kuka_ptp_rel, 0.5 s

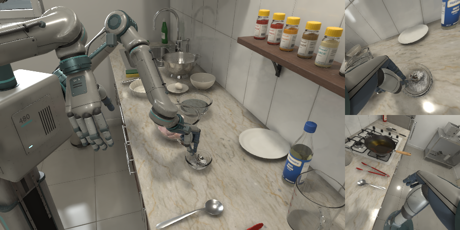R joints 150 33 74 110 76 121 -81, 415 -45 1227, 14 36 -92, 42 -87 -27, 93, tips 15 -10 122, 21 103 119, 4 105 123, -13 105 119, -28 101 98. L joints 141 26 24 112 69 70 -61, 554 235 962, 15 -11 -98, -40 -92 5, 0, tips 16 -42 123, 17 -57 121, 7 -34 71, -8 -29 64, -17 -31 57. Torso joints 818. Camera 713 -445 1545, -28 80 -52, 94 33 0

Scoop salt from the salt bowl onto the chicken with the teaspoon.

R: PTP_REL {A1 -0.02, A2 -0.06, A3 0.00, A4 -0.05, A5 0.00, A6 -0.01, A7 0.00}
L: PTP_REL {A1 2.57, A2 0.76, A3 -0.08, A4 8.81, A5 -11.40, A6 2.58, A7 26.17}
